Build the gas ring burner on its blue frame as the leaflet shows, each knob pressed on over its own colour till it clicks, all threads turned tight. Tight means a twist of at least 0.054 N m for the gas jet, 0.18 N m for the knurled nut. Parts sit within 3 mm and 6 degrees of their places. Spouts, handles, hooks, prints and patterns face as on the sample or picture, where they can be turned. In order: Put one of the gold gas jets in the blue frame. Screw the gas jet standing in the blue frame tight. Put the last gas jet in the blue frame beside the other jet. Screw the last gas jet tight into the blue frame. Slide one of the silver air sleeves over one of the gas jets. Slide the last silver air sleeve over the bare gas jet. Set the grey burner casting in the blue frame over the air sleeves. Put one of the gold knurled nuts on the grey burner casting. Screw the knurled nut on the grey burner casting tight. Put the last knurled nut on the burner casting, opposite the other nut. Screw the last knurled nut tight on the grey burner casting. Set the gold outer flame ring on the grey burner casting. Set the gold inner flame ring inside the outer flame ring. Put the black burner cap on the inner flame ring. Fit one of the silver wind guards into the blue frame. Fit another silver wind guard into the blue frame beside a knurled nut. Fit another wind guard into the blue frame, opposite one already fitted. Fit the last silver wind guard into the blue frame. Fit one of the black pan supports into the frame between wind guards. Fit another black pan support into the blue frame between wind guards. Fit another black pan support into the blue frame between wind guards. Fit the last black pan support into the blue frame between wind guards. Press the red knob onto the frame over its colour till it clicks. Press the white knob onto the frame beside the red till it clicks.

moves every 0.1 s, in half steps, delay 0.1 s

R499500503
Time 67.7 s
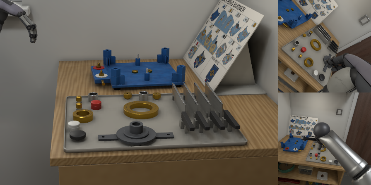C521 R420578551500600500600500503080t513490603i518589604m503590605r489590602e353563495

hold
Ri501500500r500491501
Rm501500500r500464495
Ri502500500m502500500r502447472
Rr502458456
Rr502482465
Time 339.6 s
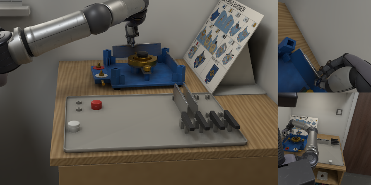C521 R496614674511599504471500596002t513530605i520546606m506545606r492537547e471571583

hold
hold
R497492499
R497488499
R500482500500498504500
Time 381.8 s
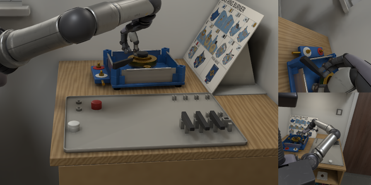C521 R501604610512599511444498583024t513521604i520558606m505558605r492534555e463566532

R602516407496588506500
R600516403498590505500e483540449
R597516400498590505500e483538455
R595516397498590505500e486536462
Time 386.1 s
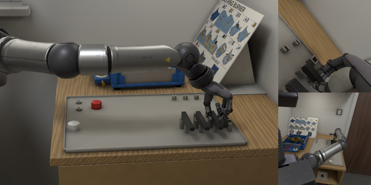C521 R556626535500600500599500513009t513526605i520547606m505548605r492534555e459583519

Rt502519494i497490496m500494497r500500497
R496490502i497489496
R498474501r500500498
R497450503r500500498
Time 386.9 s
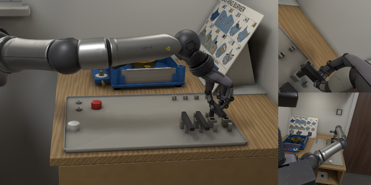C521 R555615537500600500599500514007t512528605i520547606m506548605r492534550e459579520

R459466602498482501500
R451478621500480500500r500501499e497500497
R444482630500478500500
R442482633500476500500
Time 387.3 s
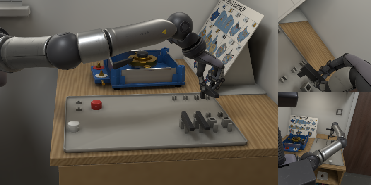C521 R549609554500600500597500523007t512528605i520547606m506548605r492534548e458578519

R439480632500476500500r499501499
R436482631500476500500
R434482630500476500500
R432484631500476500500
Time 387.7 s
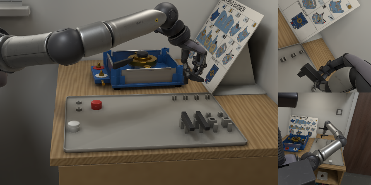C521 R539606576500600499593500537007t512528605i520547606m506548605r491536547e459573522

R431482629502478499500
R428482628503478501500e510462539
R426480627503476501500e512462545
R424482623501476502500e512462549
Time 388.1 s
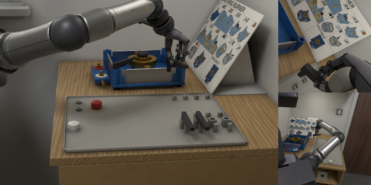C521 R528604598500600500587500548007t512528605i520547606m506548605r491536547e461566529

R422482624500476500500
R422482622500476500500
R419482621500476500500
R416482620500476500500e503460568
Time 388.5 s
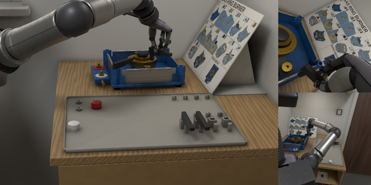C521 R516601618500600500580500560007t512528605i520547606m506548605r491536547e462558539

R414484619500478500500t504517494i497488495r500501499e503466573
R413484617502478499500
R410488616503478501500
R410490614500476500500
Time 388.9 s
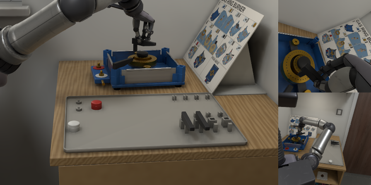C521 R504599636500600499572500569007t513528605i520547606m506548605r491536547e462553549

R407496613500476500500e495478585
R411506607500478500500
R416520599503480501500
R433532576503484501500
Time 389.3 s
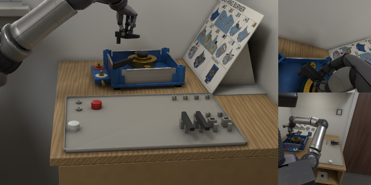C521 R489599655500600499562500578007t513528605i520547606m506548605r491537546e461549563

R452542551500488500500
R472536527
R488524512
hold
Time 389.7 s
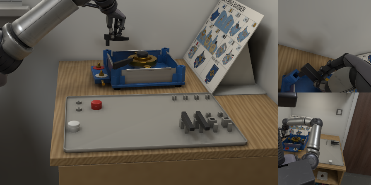C521 R480605666500600499556501583007t513528605i520547606m506548605r491537546e461549573

hold
hold
R500502496504506500500
R501508491508510499500
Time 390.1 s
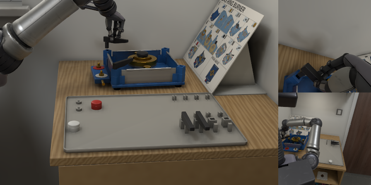C521 R479606666500600500556500583007t513528605i520547606m506548605r491537546e461549573

R501510491
R498510494
R497510499e506506499
R498510501
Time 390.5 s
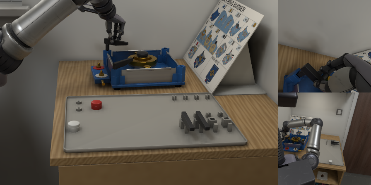C521 R480608665500600503560497580007t513528605i520547606m506548605r491537546e460548571

R498508501
hold
hold
hold
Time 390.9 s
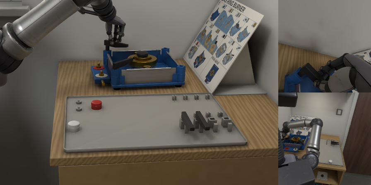C521 R480610665500600503560497580007t513528605i520547606m506548605r491537546e461549571

R498504501
R498512501
R498520501
R498522501
R497518499
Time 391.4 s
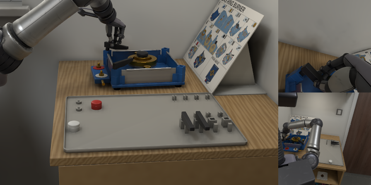C521 R480613665500600503560497580007t513528605i520547606m506548605r491537546e461550572

R497512499
hold
hold
hold
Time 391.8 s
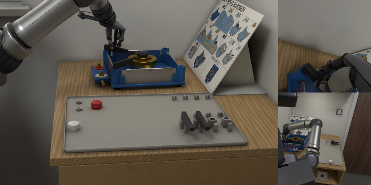C521 R480614665500600503560497580007t513528605i520547606m506548605r491537546e462550572

hold
Rt502509498i499494498m499497499
R498496501t499500500i500499500m500499500
Rt500499500i500502500m500501500
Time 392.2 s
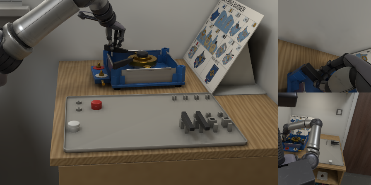C521 R480614665500600503560497580008t513527605i520548606m505549606r491537546e462550572

Rt500498500i499503500m500503500
Rt500497499i500504499m500504499
Rt500494500i500509500m500506500r500499502
Rt500496500i500507500r500498505
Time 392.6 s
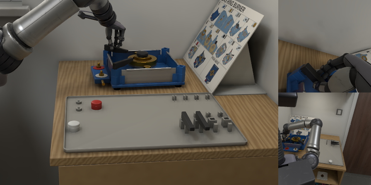C521 R480614665500600503560497580015t512524605i520551606m505552605r491537546e462550572

Rt500499500i500504500r501498506
R496490502t500499500i500502500m500503500r501498505
R496472502r500499504
R504452494
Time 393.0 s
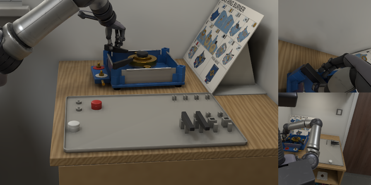C521 R480613665500600503560497580024t512521605i520557606m505557605r492533554e461549572

R518436481r500500502
R540442461500502500500e508506453
R565464438
R583488419501502502500
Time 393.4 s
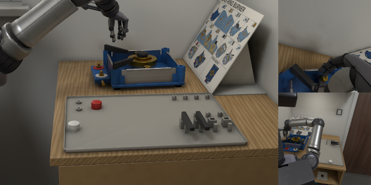C521 R485604660500600503560497580024t512521605i520558606m506558605r492533555e462550566

R593502406501504502500
R594508399501506502500e518542414
R592510394502508504500e514546416
R590512390502510504500e510550417
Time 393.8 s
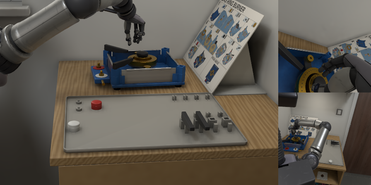C521 R499604646499600504562497579025t512521605i520558606m506558605r492533555e464554555

R587512387502512504500
R583510384503514503500
R580510381504514505500
R575510379505516507500
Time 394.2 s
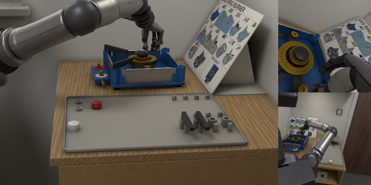C521 R514607626497600506567497574025t512521605i520558606m506558605r492533555e465562541

R572512378505518507500
R567512376505520507500e488552440
R563512373505522507500
R560510370508524508500
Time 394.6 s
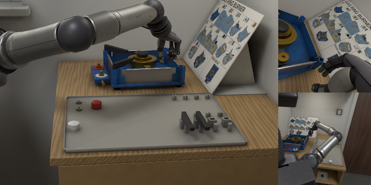C521 R526609606494599510575498567025t512521605i520558606m506558605r492533555e463570530

R555510368508526508500
R550510366508528508500
R545510366509530507500
R542512363510532509500
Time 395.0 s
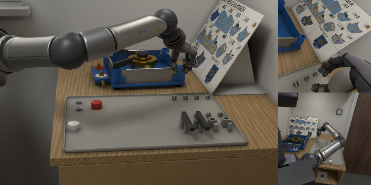C521 R536611580491598517585498553025t512521605i520558606m506558605r492533555e459580520

R539512362512534508500
R534512360512534508500
R527510360514536507500
R522510362514536507500
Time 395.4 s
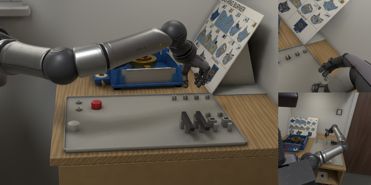C521 R543613557491596527594499535025t512521605i520558606m506558605r492533555e456588515

R518512368513536505500
R512514386512530503500
R508516412510524502500
R504516442507516501500
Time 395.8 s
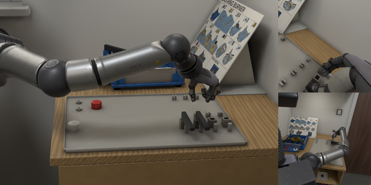C521 R545615537494593536599500517025t512521605i520558606m505558605r492533555e453594512

R502508469503510501500
R500502489
hold
hold
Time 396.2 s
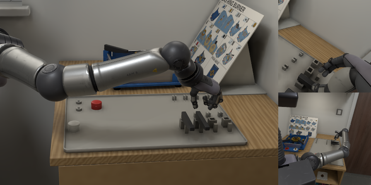C521 R546617533495593537599500513025t512521605i520558606m506558605r492533555e453595512

R499510503
R499524503
R499538503
R499544503
R499540503
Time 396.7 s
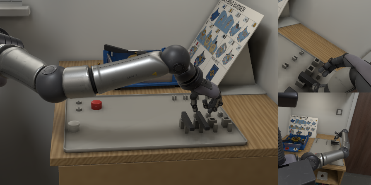C521 R546620533495593537599500513025t512521605i520558606m505558605r492533555e452596511

R497530503
R497518503
hold
hold
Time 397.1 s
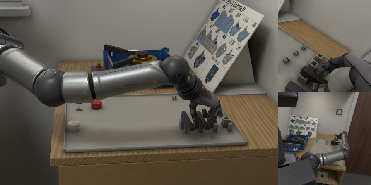C521 R546626533495593537599500513025t512521605i520558606m506558605r492533555e452598511

hold
Rt500506500i500493500m500496500
R498500501m500495500
Rt500506500i500492499m500495500
Rt500506500i500492499m500495500
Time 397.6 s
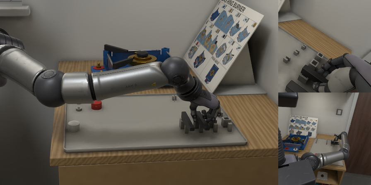C521 R546626533495593537599500513015t512525605i520552606m505554605r492533555e452599511

Rt500506500i500493500m500495500
Rt500501500i500499500m500495500
Ri499500499m500494500
Rt501510497i498493497m500497498
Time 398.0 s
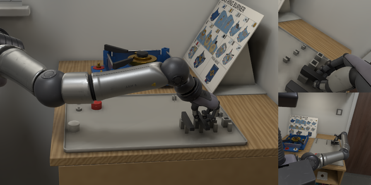C521 R546626533495593537599500513009t512527606i521549607m506550606r492533555e452599511

Rt502517495i498490497m499496497r500500498
Rt502522492i498488497m499494496
Rm499493496r500500497
Ri497488495
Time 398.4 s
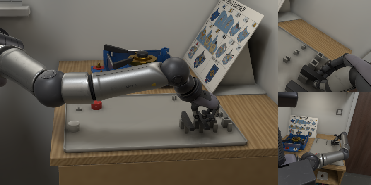C521 R546626533495593537599500513007t513529605i521548606m505549605r492534554e452599511

R499490503t502519493r500500498
R499476503i497488495r500500498
R498454501
R498430501r500500498
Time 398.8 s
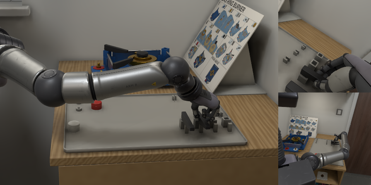C521 R546626533495593537599500513007t512529605i520548606m505549605r492534551e452598511

R496422502
R496426502r500500498
R496446502
R498468501
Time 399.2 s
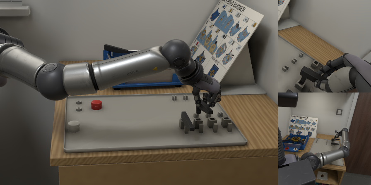C521 R546614533495593537599500513007t511529605i521547606m505549605r492534549e453594512

Rr500501499
hold
R499496503
hold
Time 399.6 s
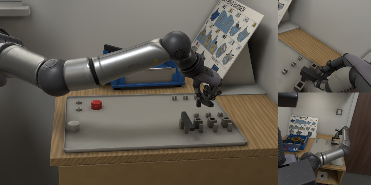C521 R546611533495593537599500513007t511529605i521547606m505549605r492534548e454592512

Rr500501499
hold
hold
B501505500
B503517500
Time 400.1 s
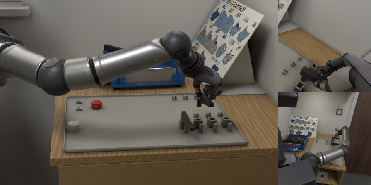C521 R546611533495593537599500513007t511529605i521547606m505549605r492535547e454592513

R495496504 B505532499
B506542499
B506543499
B505532499
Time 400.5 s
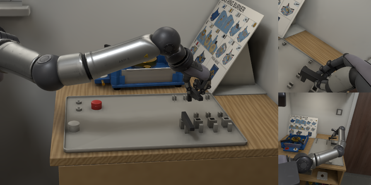C521 R539610545495593537599500512007t511529605i521547606m505549605r492535547e448592522

B503515499
hold
hold
hold
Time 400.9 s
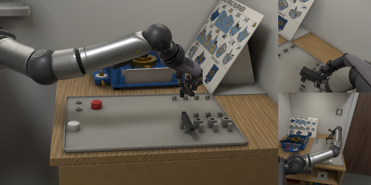C521 R537611549495593537599500512007t511529605i521547606m505549605r492535547e444592530

hold
hold
Rt504520493r500501500
hold
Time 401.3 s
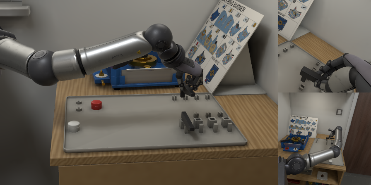C521 R536610550495593537599500512007t511529605i521547606m505549605r492536547e444592529

hold
hold
R499488513
R501478528500502500500
R505474557500504500500
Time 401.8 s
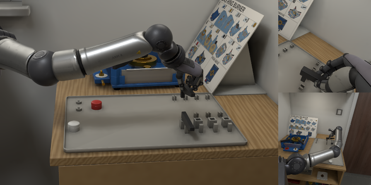C521 R536610551495593537599500512007t511529605i521547606m505549605r492536547e444591530

R505478583500508500500
R507482608500510500500
R506486626500512500500
R505488635500514500500
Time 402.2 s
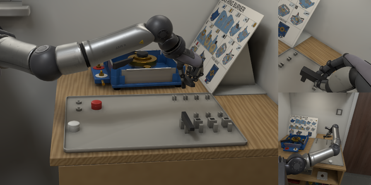C521 R538607562496593537600500509007t511529605i521547606m505549605r492536547e445588531

R500490639500516500500e522460532
R499490640500518500500
R495488641501518497500
R492488640501520497500
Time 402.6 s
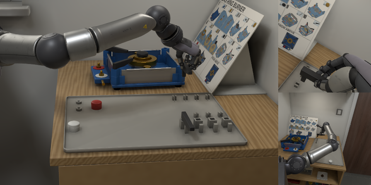C521 R539605584499593537600501500007t511529605i521547606m505549605r492536547e449581536

R490488639502520499500
R487488638502522499500
R483488638500522500500
R478488638500524500500
